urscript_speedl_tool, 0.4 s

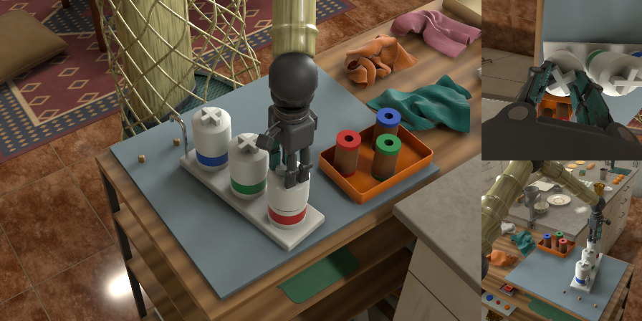R 74 956 852, 0 100 -1, -48 1 88, 44. Camera 1940, -2 74 67, 100 2 0

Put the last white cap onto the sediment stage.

speedl(in_tool([-0.001, 0.000, 0.001, 0.00, -0.01, 1.01]), a=5)
rq_move(121)
